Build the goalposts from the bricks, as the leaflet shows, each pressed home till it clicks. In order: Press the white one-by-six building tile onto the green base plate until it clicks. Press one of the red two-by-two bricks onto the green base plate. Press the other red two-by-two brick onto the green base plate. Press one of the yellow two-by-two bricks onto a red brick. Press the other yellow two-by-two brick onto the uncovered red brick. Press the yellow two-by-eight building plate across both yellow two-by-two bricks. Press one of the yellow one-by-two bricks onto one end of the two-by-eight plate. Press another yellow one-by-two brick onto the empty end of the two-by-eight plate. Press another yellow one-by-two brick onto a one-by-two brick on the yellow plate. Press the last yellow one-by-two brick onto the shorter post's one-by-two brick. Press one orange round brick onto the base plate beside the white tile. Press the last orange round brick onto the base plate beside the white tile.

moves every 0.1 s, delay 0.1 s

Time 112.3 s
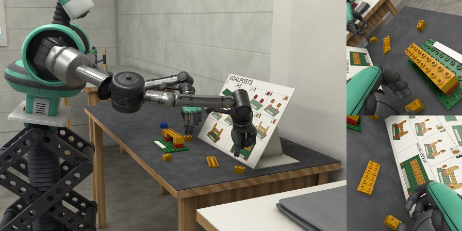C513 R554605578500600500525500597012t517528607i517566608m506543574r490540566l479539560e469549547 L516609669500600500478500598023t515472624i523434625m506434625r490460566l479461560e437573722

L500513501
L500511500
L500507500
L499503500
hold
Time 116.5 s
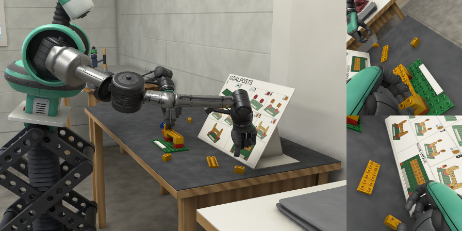C513 R554606578500600500525500597012t517528607i517566608m506543574r490540566l479539560e469549547 L496602665500600498465502594010t515467624i523441625m506442625r490458556l478458551e422578732

L500506500
L500507500m500511495r500499499
L499508500
L499509500
L501500500500500500500
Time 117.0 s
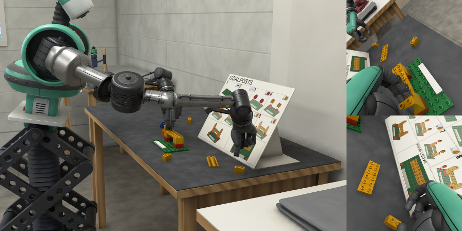C513 R554605578500600500525500597012t517528607i517566608m506543574r490540566l479539560e469549547 L496603665501600497465503594010t515467624i523441625m507442625r490457556l478458551e421578732

L500500500500500501500
hold
hold
hold
hold
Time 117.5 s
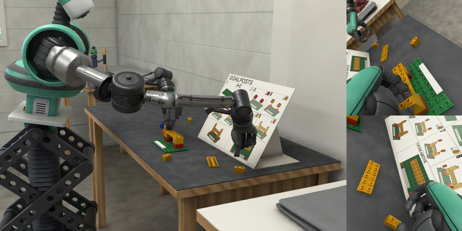C513 R554605578500600500525500597012t517528607i517566608m506543574r490540566l479539560e469549547 L496603665500600497465503594010t515467624i523441625m507442625r490457556l478458551e421578732

hold
Rt500499502i500502503m500500502
Rt501491510i498512512m499499513
Rt502477517i502526517m498515536
Rt498466514i503533511m499547546
Rt499472506i505525502m501560533
Rt497484499i506512499m502539512
